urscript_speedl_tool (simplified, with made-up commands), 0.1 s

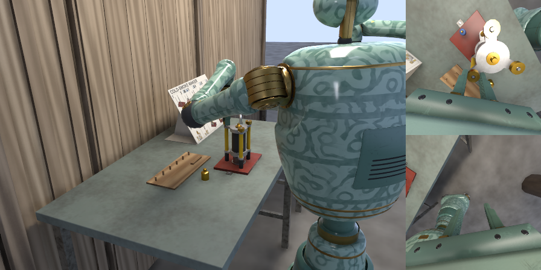R 597 321 1431, 0 100 -1, 89 0 45, 48. L 80 462 1366, 0 100 0, 18 0 -98, 27. Base. Camera 654, -1 36 93, 100 4 0

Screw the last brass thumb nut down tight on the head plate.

right: speedl(in_tool([0.000, 0.000, 0.000, 0.00, 0.00, 0.00]), a=5)
right: rq_move(143)
left: speedl(in_tool([0.000, 0.000, 0.000, 0.00, 0.00, 0.00]), a=5)
left: rq_move(252)
set_base([0.000, 0.000, 0.00])
